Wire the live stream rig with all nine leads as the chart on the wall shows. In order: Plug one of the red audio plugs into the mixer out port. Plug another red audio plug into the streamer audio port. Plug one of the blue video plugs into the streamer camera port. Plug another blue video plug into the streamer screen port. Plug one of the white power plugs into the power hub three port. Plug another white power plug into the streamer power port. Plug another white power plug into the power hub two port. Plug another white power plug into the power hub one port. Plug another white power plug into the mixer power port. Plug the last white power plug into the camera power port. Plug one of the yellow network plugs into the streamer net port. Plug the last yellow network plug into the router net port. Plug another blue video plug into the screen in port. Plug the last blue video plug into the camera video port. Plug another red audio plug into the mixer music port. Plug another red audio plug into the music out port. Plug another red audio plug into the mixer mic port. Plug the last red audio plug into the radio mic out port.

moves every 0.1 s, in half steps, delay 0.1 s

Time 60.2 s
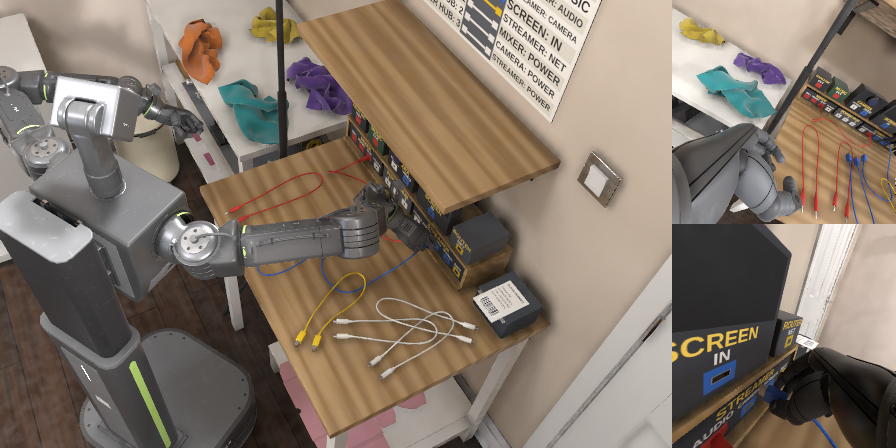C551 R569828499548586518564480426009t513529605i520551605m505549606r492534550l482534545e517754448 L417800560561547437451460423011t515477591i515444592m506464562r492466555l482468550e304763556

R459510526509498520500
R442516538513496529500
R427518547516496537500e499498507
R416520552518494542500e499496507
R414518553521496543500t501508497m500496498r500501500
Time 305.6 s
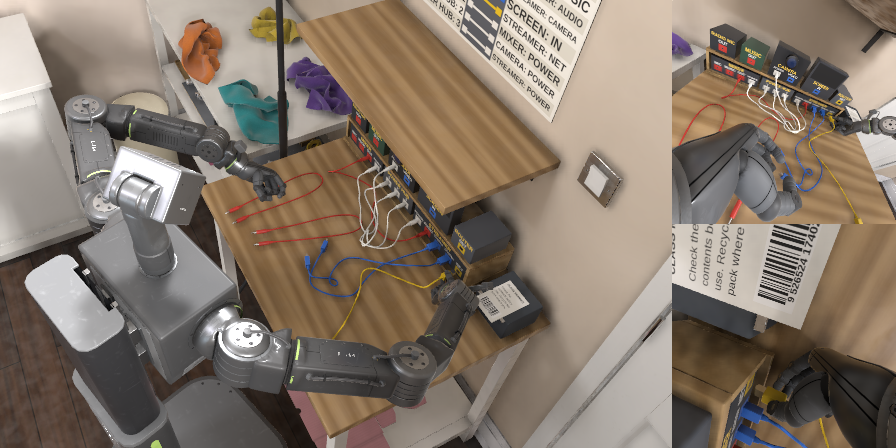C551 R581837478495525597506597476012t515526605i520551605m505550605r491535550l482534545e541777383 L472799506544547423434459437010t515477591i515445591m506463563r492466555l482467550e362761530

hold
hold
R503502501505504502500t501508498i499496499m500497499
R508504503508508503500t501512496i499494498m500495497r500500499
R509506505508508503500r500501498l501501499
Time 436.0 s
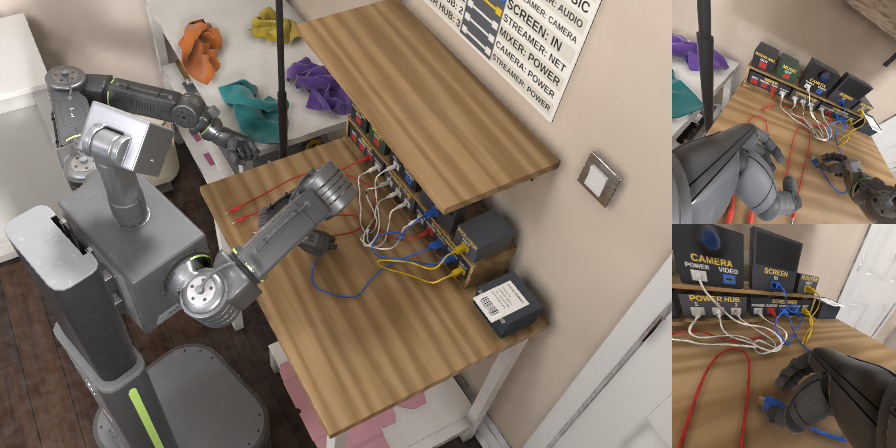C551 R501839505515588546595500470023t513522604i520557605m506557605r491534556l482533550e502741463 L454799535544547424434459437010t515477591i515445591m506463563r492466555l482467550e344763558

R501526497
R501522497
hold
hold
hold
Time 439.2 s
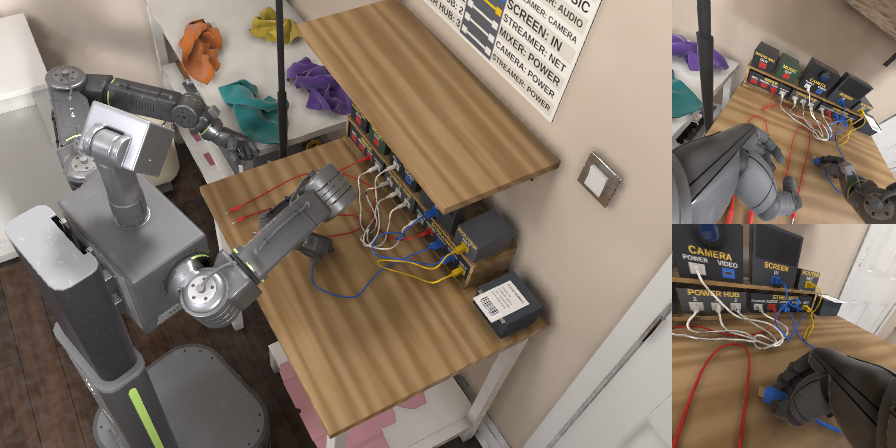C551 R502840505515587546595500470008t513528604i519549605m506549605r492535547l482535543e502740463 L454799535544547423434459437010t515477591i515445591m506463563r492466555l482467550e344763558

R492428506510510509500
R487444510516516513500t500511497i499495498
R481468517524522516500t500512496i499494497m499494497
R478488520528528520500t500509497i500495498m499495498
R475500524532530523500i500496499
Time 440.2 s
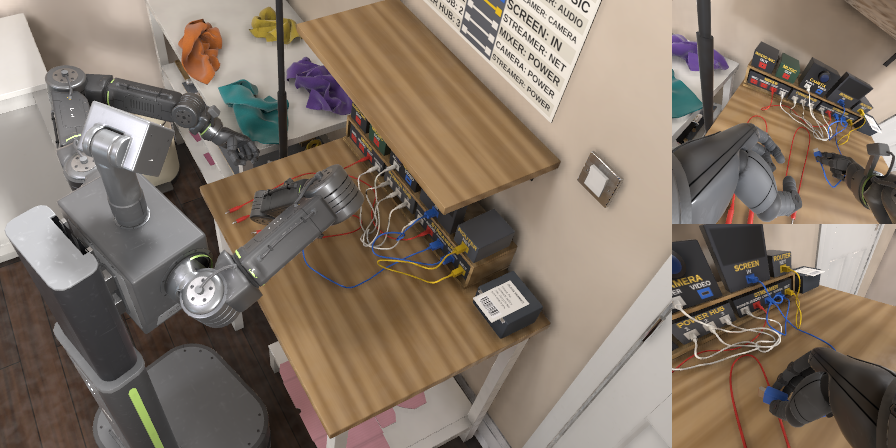C551 R494829513514573567579533448008t513528604i520549605m505549606r492536547l482535543e506740459 L454799535544547424434459437010t515477591i515445591m506463563r492466555l482467550e344763558

R474506525533532525500
R473508523533532525500
R475506522530532524500
R478504518530534524500
R479502516528536525500
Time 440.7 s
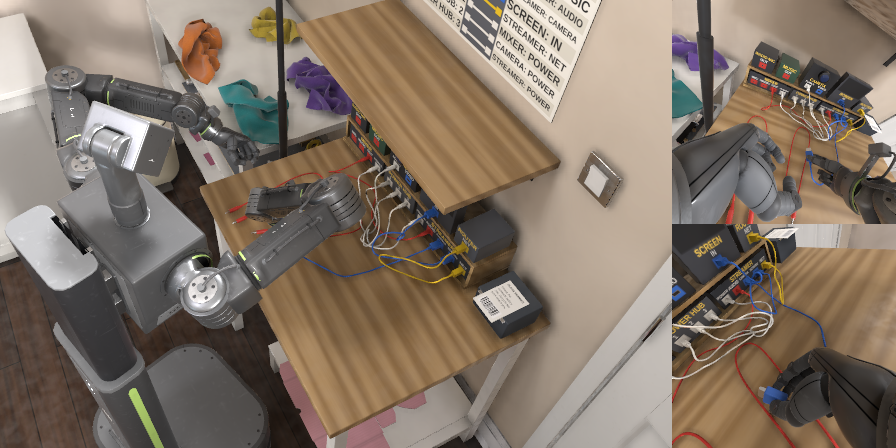C551 R490830518519560578559556442008t513529604i520549605m505549606r492536547l482535543e508747459 L454799535544547424434459437010t515477591i515445591m506463563r492466555l482467550e344763558

R482502514527536527500
R482500514525536528500
R484500513525536526500
R484500513525538526500
R484500513523538527500
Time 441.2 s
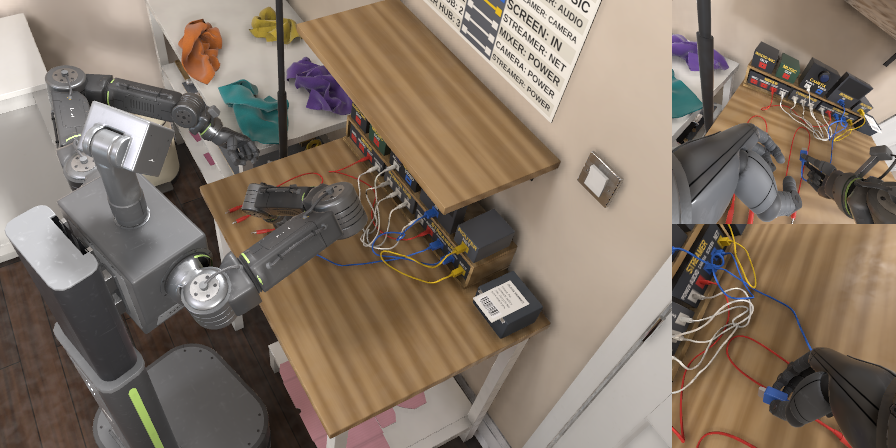C551 R486830522530550581533575442008t513529604i520549605m505549606r492536547l482535543e509753459 L454799535544547424434459437010t515477591i515445591m506463563r492466555l482467550e344763558

R484500513524538529500
R484500513525538528500
R484500513525536526500
R484500513525536526500
R484498513523536527500e502520499
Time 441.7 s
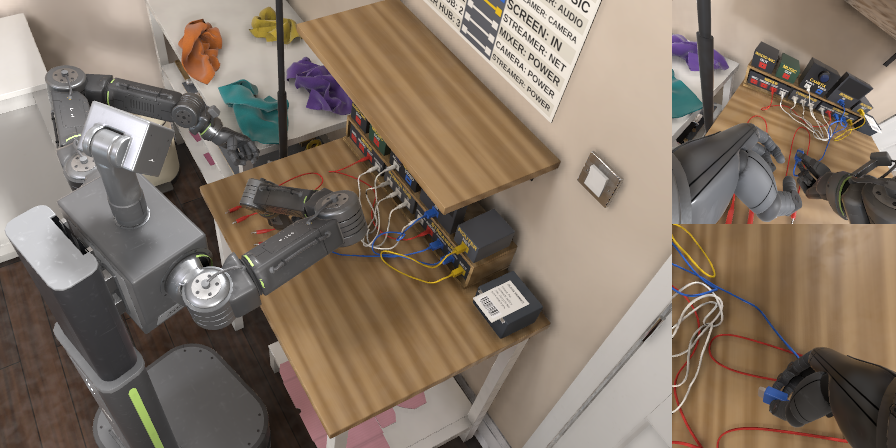C551 R484831525542544580503587451008t513529604i520549605m505549606r492536547l482535543e510759459 L454799535544547424434459437010t515477591i515445591m506463563r492466555l482467550e344763558

R484500513523538527500e496504506
R485498511521538528500e494504507
R487498510519540529500e499506503
R489498509517540530500
R491496508515540530500
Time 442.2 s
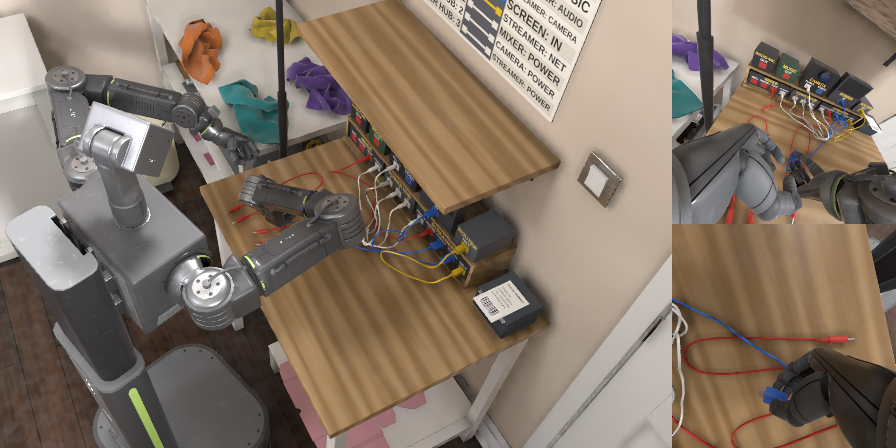C551 R481831527554542573475591466008t513529604i520549605m505549606r492536547l482535543e510760459 L454799535545547424434459437010t515477591i515445591m506463563r492466555l482467550e344762558

R490498507515540530500
R490496507515538530500
R490496507515538530500
R491496508515540530500
R491496508515540530500
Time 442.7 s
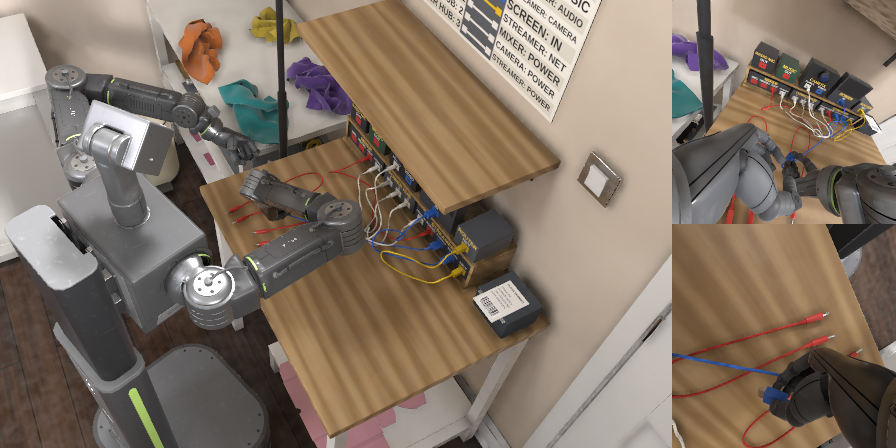C551 R480830529563547562451586485008t512529604i520549605m505549606r492536547l482535543e511765458 L454799535544547423434459437010t515477591i515445591m506463563r492466555l482467550e344762558

R491496508515540529500
R491496508515540529500
R490496507515540529500
R491496508515540530500
R490496507514540531500
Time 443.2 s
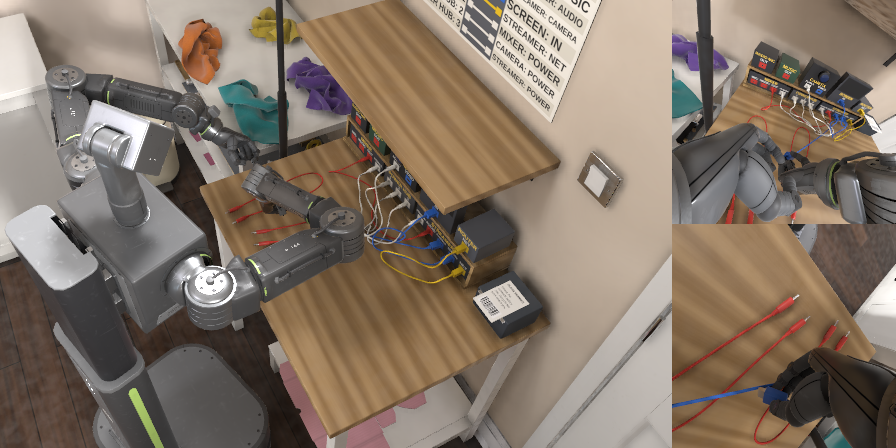C551 R478830530568555548434574509008t513529604i520549605m505549606r492536547l482535543e511770457 L454799535544547424434459437010t515477591i515445591m506463563r492466555l482467550e344762558

R494494507511540530500
R494494507509540531500
R497492508509540531500
R496492506509540531500
R497492508509540531500
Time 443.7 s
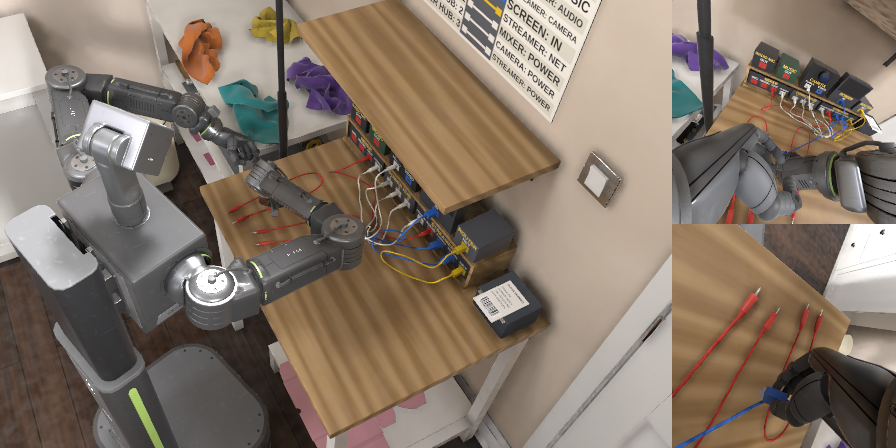C551 R477830532567566534426558533008t513529604i520549605m505549606r492536547l482535543e512774455 L454799535544547424434459437010t515477591i515445591m506463563r492466555l482467550e344762558

R496492506509540531500
R496492506509540531500
R496492506509540531500
R496494506507540532500
R497492508507540532500e501516493
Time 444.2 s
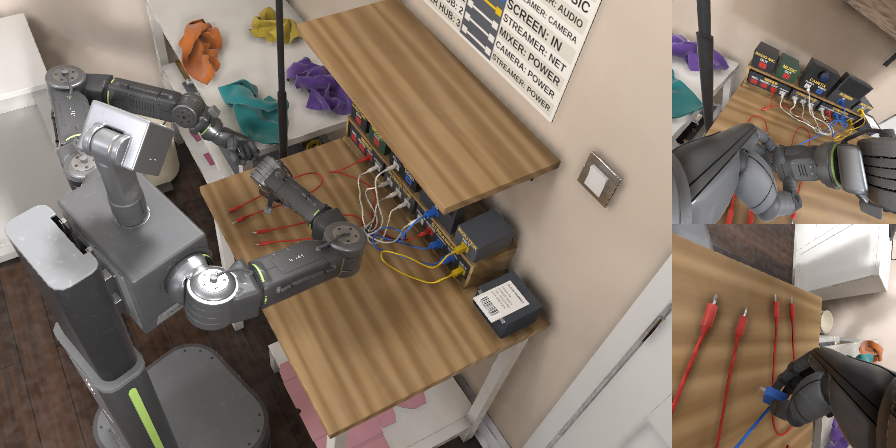C551 R476829533559578520428540556008t513528604i520549605m505548605r492536547l482535543e512779453 L454799535544547424434459437010t515477591i515445591m506463563r492466555l482467550e344762558

R497492508508540534500e501516493
R499492507507540532500t501511496i499495498m500494497
R499490507507540532500t501513496i499494498
R501490506505540533500t501514496m500493497
R505490507505540533500t501510498i499496499m499495498
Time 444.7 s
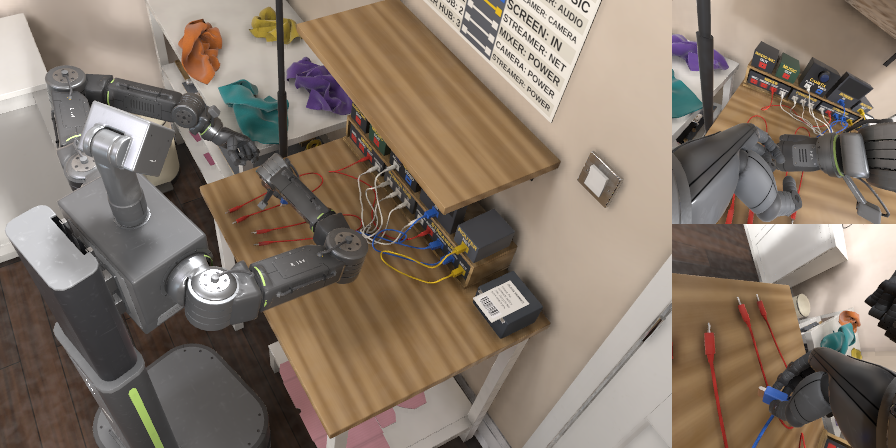C551 R475828535545589509439522576008t513528604i520549605m506548605r492536547l482535543e512782452 L454799535544547424434459437010t515477591i515445591m506463563r492466555l482467550e344763558

R508488508504540533500t501510497
R508488508504540533500
R508488508504538533500i499495498
R508488508504538533500
R510488509504538533500
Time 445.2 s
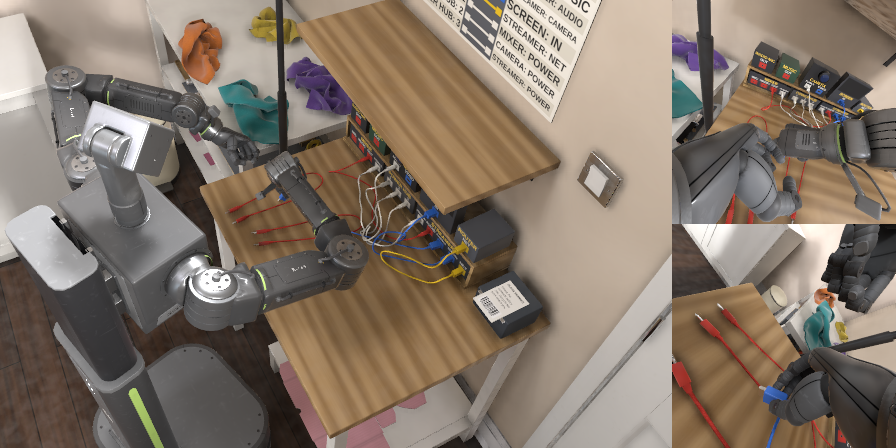C551 R476826536525597502458509590008t513528605i520549605m505549606r492536547l482535543e512786450 L454799535544547424434459437010t515477591i515445591m506463563r492466555l482467550e344763558

R510486509504540533500
R509488507504540533500
R508488508504540533500
R508488508502540534500
R509488507502540534500
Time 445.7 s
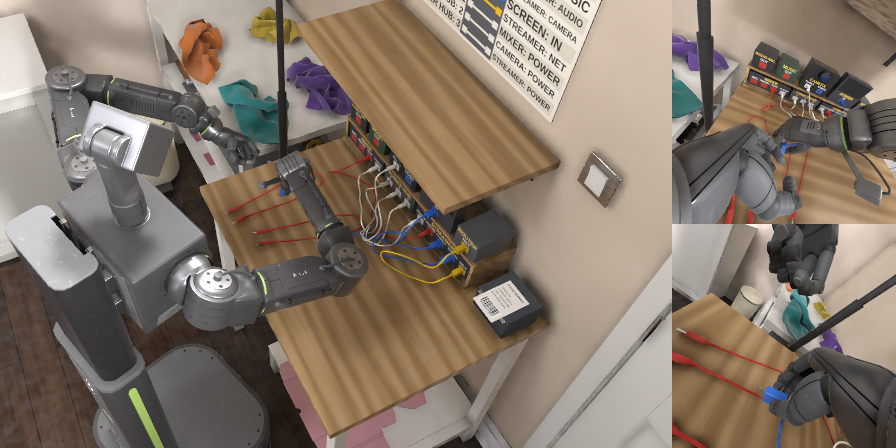C551 R477824538502600500483500598008t513528605i520549605m505549606r492536547l482535543e512789448 L454799535544547424434459437010t515477591i515445591m506463563r492466555l482467550e344763558

R509488507503536532500
R508492503501526523500
Rt500510497
hold
R499498498501504502500
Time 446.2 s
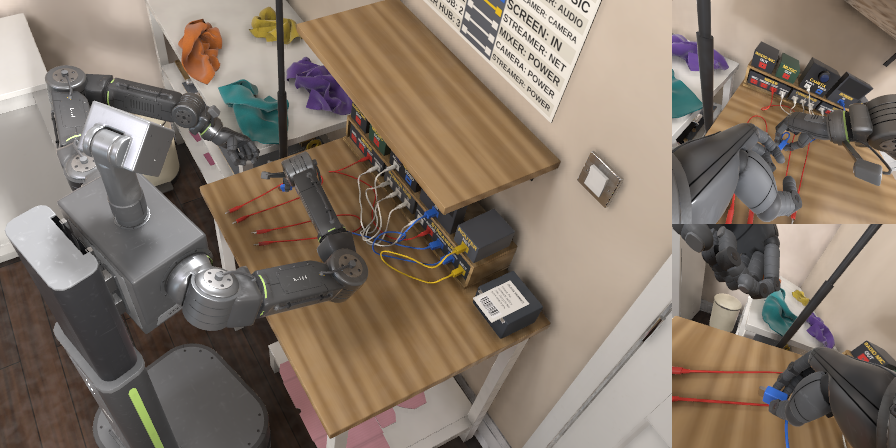C551 R478822540486599502502498600008t513528605i520549605m505549606r492536547l482535543e512791446 L454799535544547424434459437010t515477591i515445591m506463563r492466555l482467550e344763558

hold
hold
hold
R506496499500512511500e503498497
R513492501501522522500
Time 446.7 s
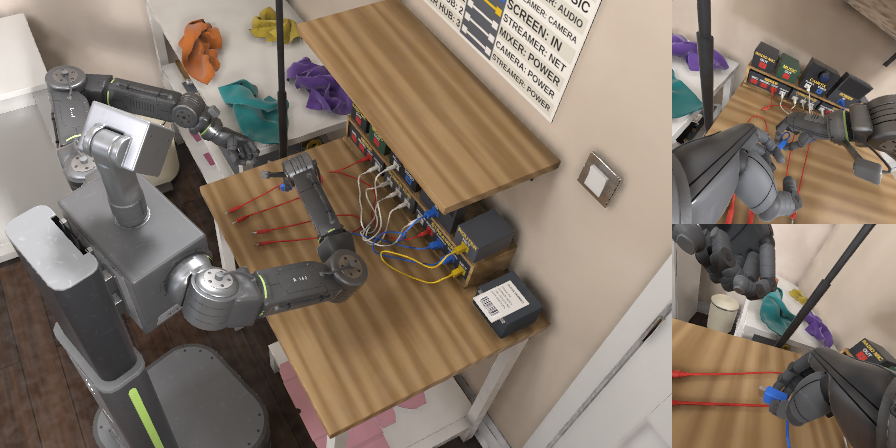C551 R478822540484599502504498600008t513529604i520549605m505549606r492536547l482535543e512792446 L454799535544547424434459437010t515477591i515445591m506463563r492466555l482467550e344763558

R521488504499532529500
R524488505499536533500
R524488505500538535500
R526488504500538535500
R526486504500538535500
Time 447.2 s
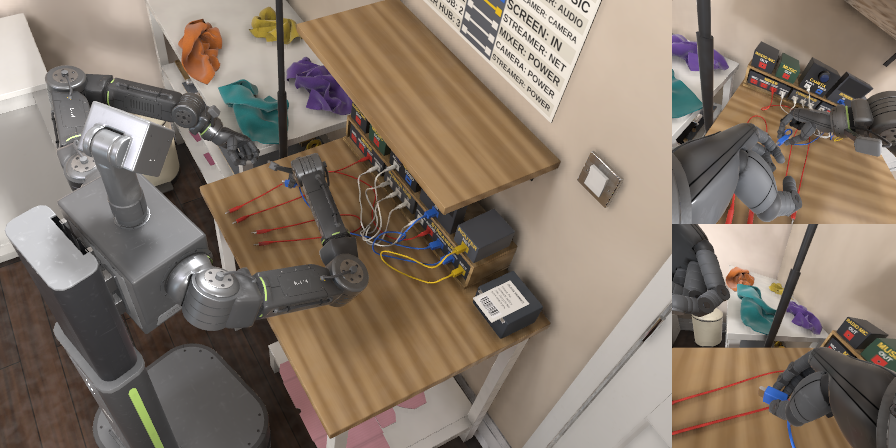C551 R481820541465593508527502596008t513529604i520549605m505549606r492536547l482535543e512794444 L454799535544547423434459437010t515477591i515445591m506463563r492466555l482467550e344763558

R526488504500538535500
R526486504500538535500
R526488504500538535500
R526488504500538535500
R526488504500538535500t499510497
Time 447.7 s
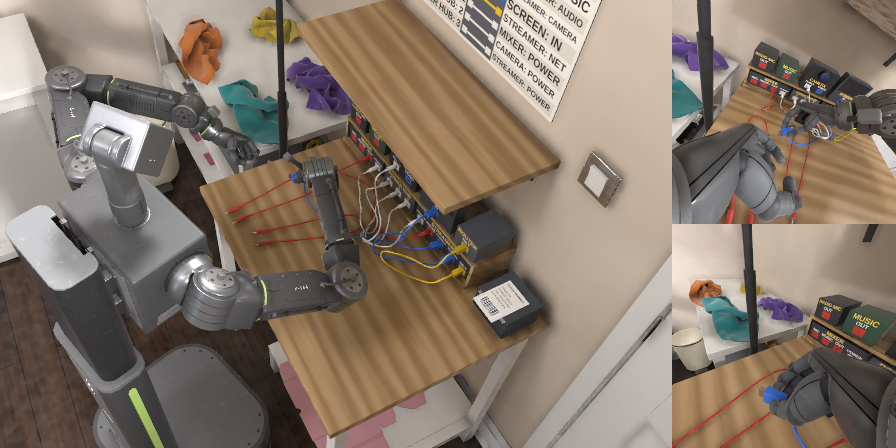C551 R486817543447583519549512586008t513529604i520549605m505549606r492536547l482535543e511796442 L454799535544547424434459437010t515477591i515445591m506463563r492466555l482467550e344763558

R525488502500538535500
R527488501500538535500
R529490501500538535500
R532492499500538535500
R536494497501538537500
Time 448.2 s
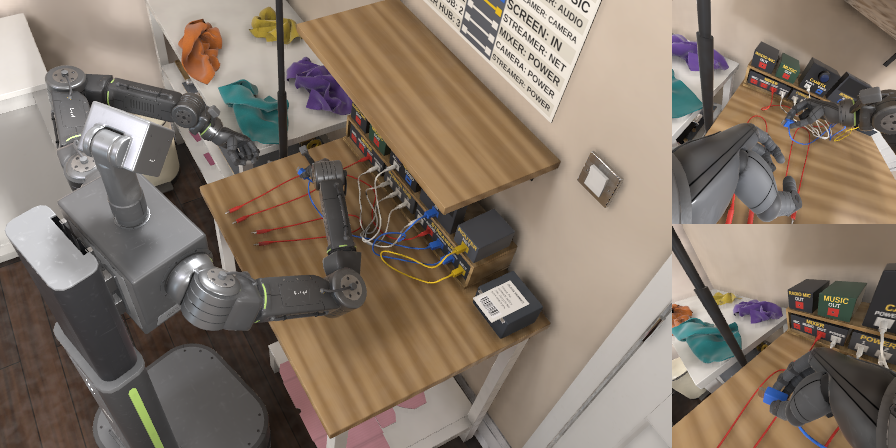C551 R491815545435569534565526571008t512528604i520549605m505549606r492536547l482535543e511799439 L454799535544547424434459437010t515477591i515445591m506463563r492466555l482467550e344763558

R539494494501536537500
R541494493499536538500e501508482
R543494492499536538500
R543496492498536536500
R543496492498536536500
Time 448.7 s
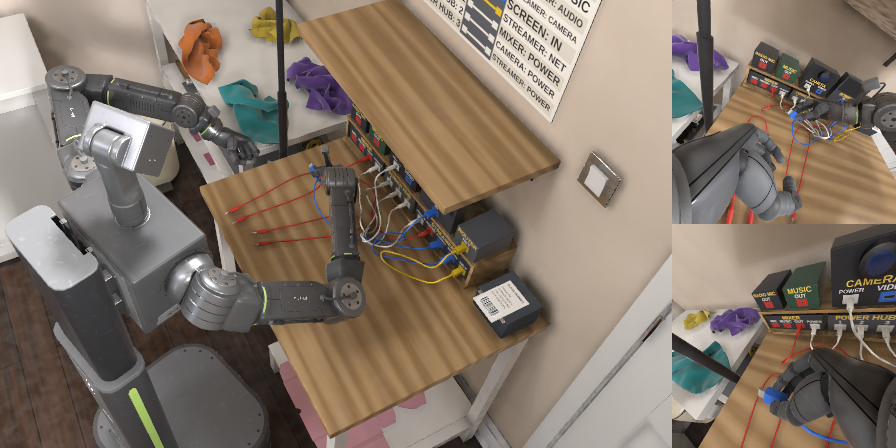C551 R499814544430552550572544554008t512528604i520549605m505549606r492536547l482535543e511802436 L454799535544547424434459437010t515477591i515445591m506463563r492466555l482467550e344762558

R543496492498536536500
R541494493499538538500
R540494491499538538500
R540494491501538537500
R540496491501536537500
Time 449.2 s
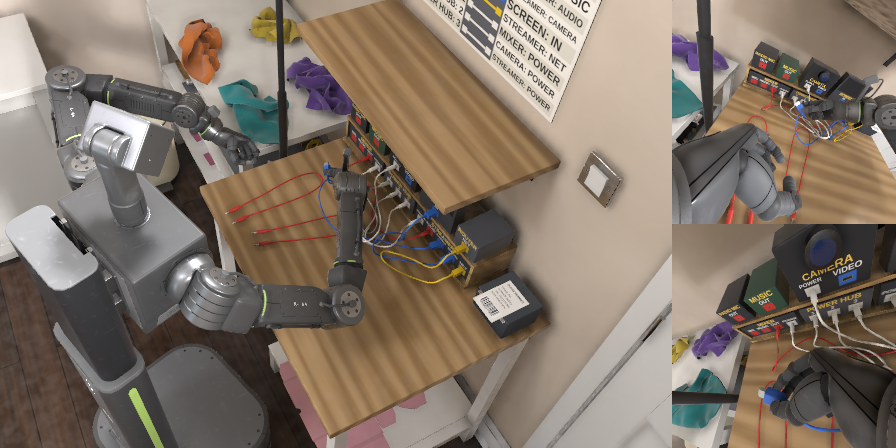C551 R507812544434535566569563535008t512528604i520549605m505549606r492536547l482535543e510804434 L454799535544547424434459437010t515477591i515445591m506463563r492466555l482467550e344762558

R540496491501536537500
R541498489499536538500
R544500485499536538500
R544504481499536538500
R547506477501536537500
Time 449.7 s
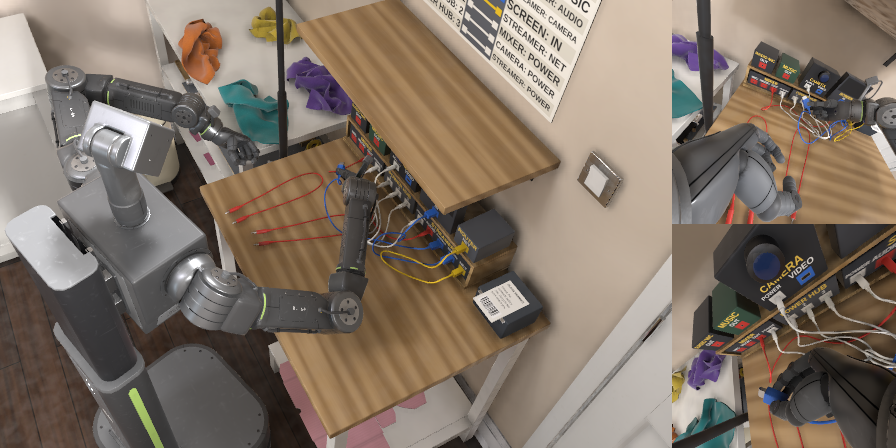C551 R516812543445520581558579519008t512528604i520549605m505549606r492536547l482535543e509806431 L454799535544547424434459437010t515477591i515445591m506463563r492466555l482467550e344762558

R548506475501536537500t501510497
R548508475501536537500
R548506475499536538500
R546508476499536538500
R546506476499536538500e500506485
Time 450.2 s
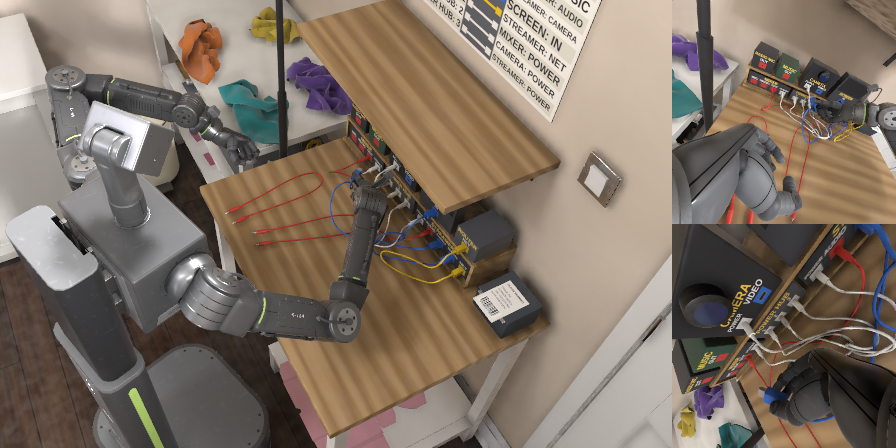C551 R526813539463509592539592507008t512528604i520549605m505549606r492536547l482535543e508809428 L454799535544547424434459437010t515477591i515445591m506463563r492466555l482467550e344762558

R546506476501536537500
R545506474501536537500t501510497m500494497
R546506476501536537500
R546508476501534537500
R548508479500534535500
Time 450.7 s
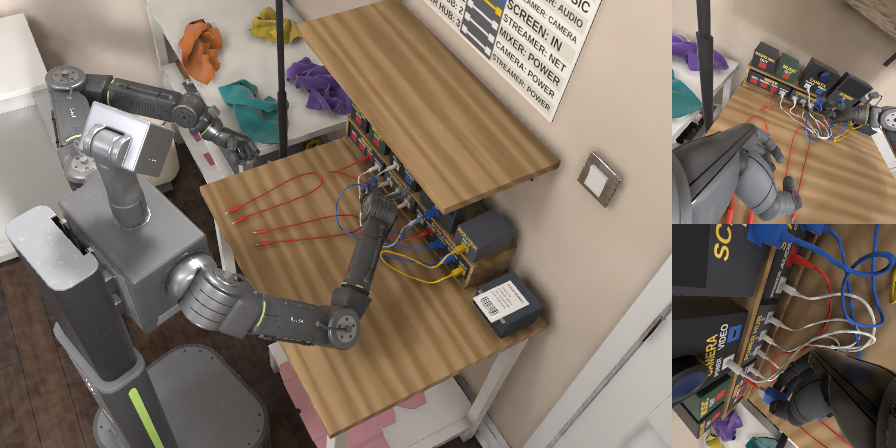C551 R536814534485502599516599500008t512528605i520549605m505548605r492536547l482535543e508810425 L454799535544547424434459437010t515477591i515445591m506463563r492466555l482467550e344763558

R550510489499528529500t501512496i499495498m500494497
R554512498499522522500t501513496i499494498m500493497
R558512512500514515500t501514495
R556514519
R546512521
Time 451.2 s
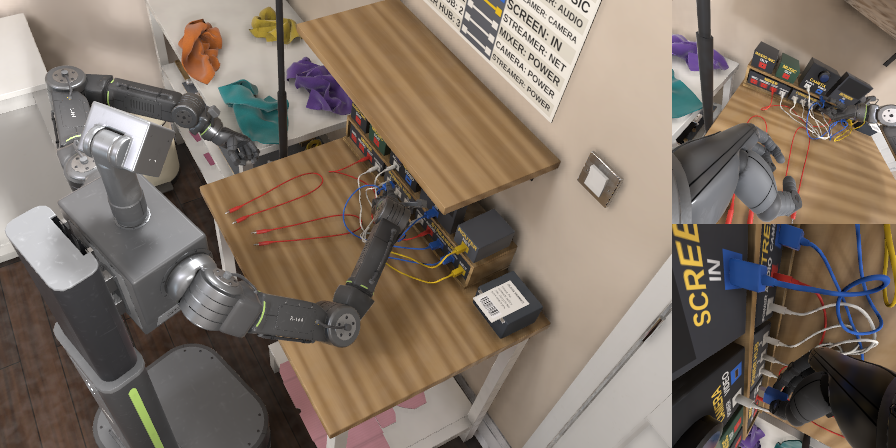C551 R547817535498501600501600499008t512529604i520549605m505549606r492536547l482535543e508809429 L454799535545547424434459437010t515477591i515445591m506463563r492466555l482467550e344763558

R533510516
R519504509
hold
Rt501509497i499495498m500494497
hold
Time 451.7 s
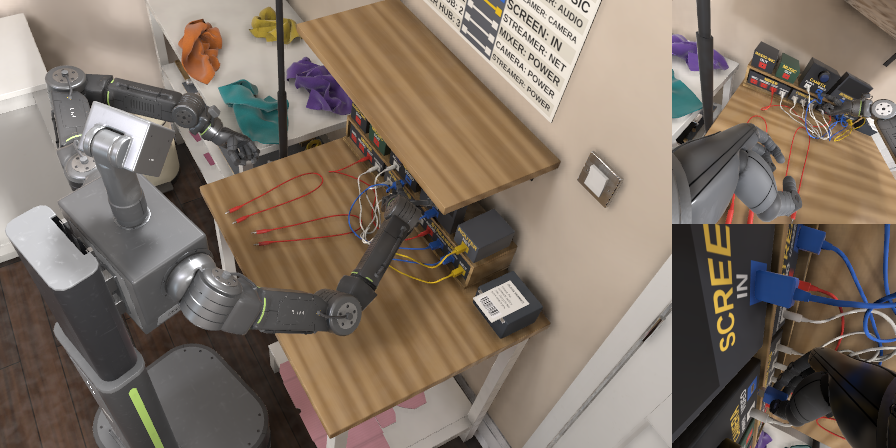C551 R551818537499501600500600499008t512529604i520549605m505549606r492536547l482535543e508807433 L454799535544547424434459437010t515477591i515445591m506463563r492466555l482467550e344763558

hold
R503498503496500500500t501511497
R509496505493498499500t501512496
R509496507493498499500
R509496505495498498500
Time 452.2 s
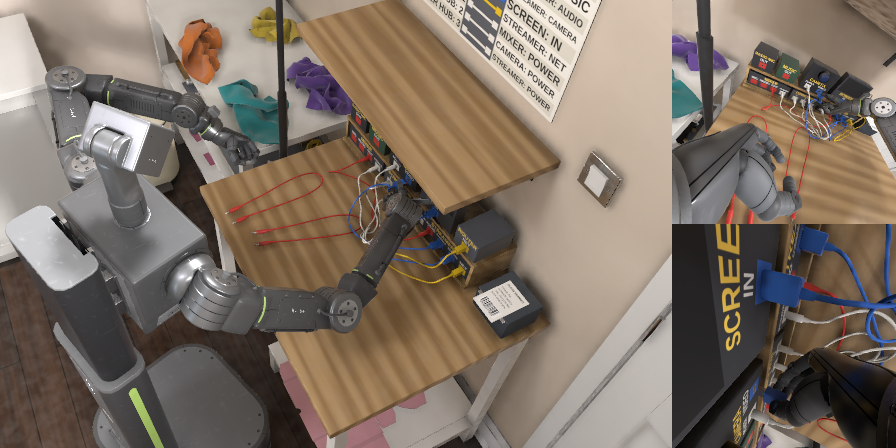C551 R552818538498504600501600496008t513528604i519549605m506548605r492536547l482535543e509805435 L454799535544547424434459437010t515477591i515445591m506463563r492466555l482467550e344763558

R507498501
R507498501
R507498501
R507498501
Rt501513496m499493497
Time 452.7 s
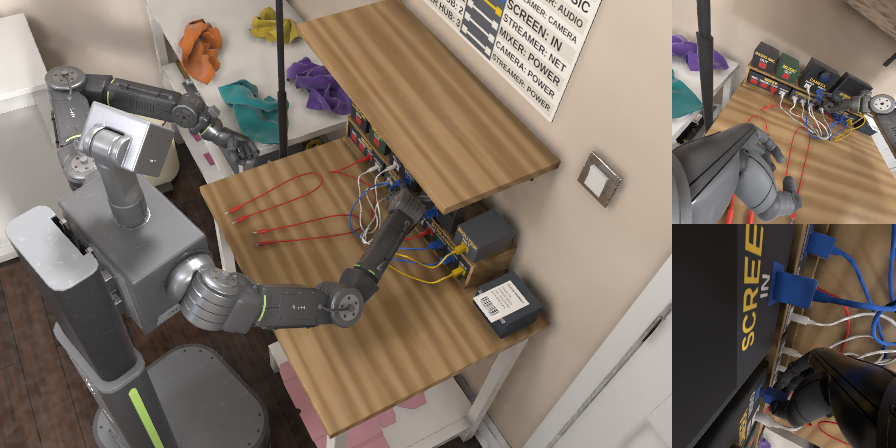C551 R554818539498505600501600495008t512529604i519549605m506549605r492536547l482535543e509804437 L454799535545547424434459437010t515477591i515445591m506463563r492466555l482467550e344763558

Rt502514495i499494498m499492496
Rt503516495i499493498m499491496
Rt503517494
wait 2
R503498501503500501500t505526488i498488495m499486493
R503498501503500503500t507538477i497481491m498480488r500500501
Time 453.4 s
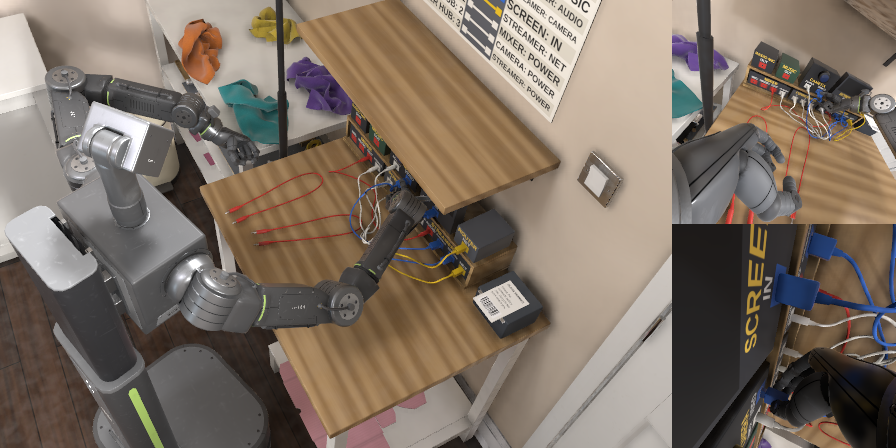C551 R554818539498505600501600495007t512529604i519548605m505549605r492536547l482535543e509803437 L454799535544547424434459437010t515477591i515445591m506463563r492466555l482467550e344763558

Rt507539476i497480490m499479487
R501500502503500503500r499500500
R503498503503500503500t508538476
R506498504502502504500
R509496505500502504500
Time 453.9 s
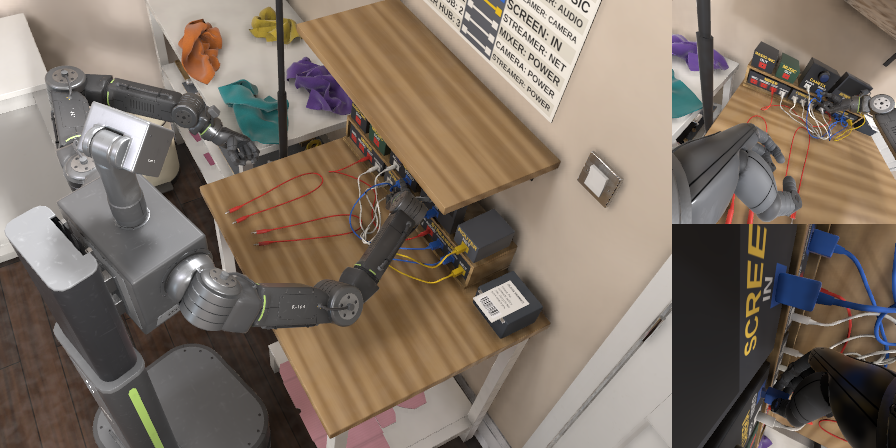C551 R554818539497503600499600497006t511530604i519548605m505548605r491536547l482535543e509803437 L454799535544547424434459437010t515477591i515445591m506463563r492466555l482467550e344763558

R509496507498502505500
R512496508498500505500
R512496508498500505500
R512496508
R514496507
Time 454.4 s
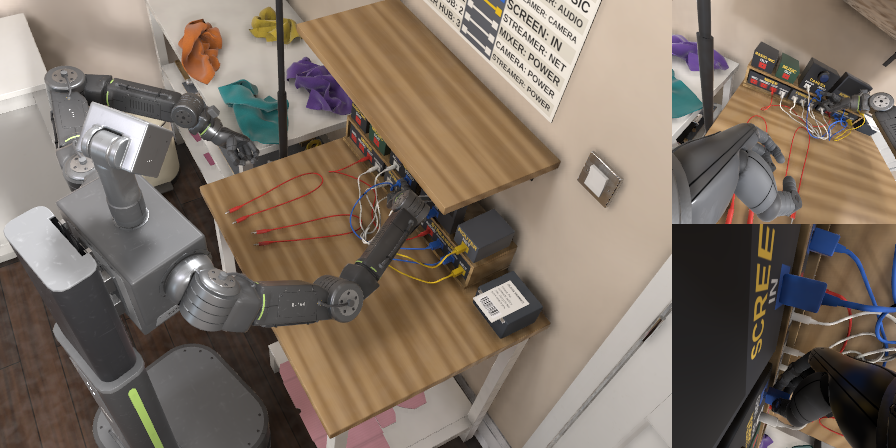C551 R555818540497505600496600495006t511530604i519548605m504549605r491536547l482535543e510801440 L454799535545547424434459437010t515477591i515445591m506463563r492466555l482467550e344763558

R509496507
hold
R505498507500502500500
hold
R507498506
hold
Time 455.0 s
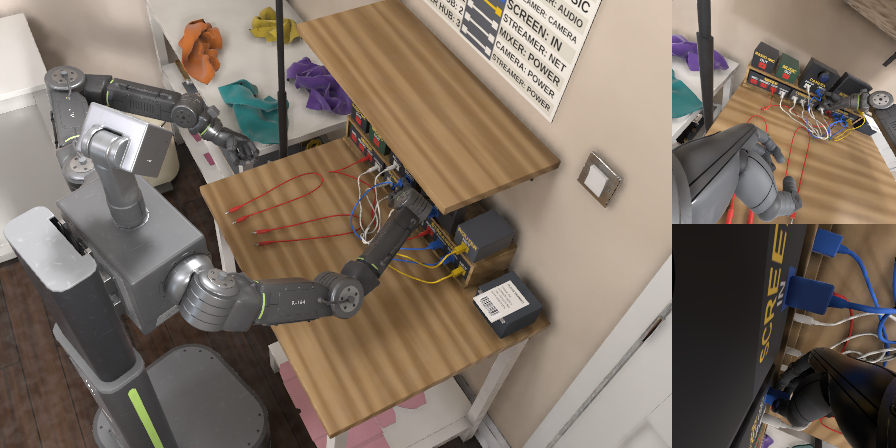C551 R556818540498505600495600495006t510530604i519548605m504549605r491536547l482535543e510800441 L454799535545547424434459437010t515477591i515445591m506463563r492466555l482467550e344763558

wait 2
R503498503t509532482i498483492m499482490r500501499
R498498501t508525489i498487495m500486493
R496498500t508520492i501490496m500488494
R493498499t508517494i503492497m499490495
R495498498t507515495i501493498m498491496
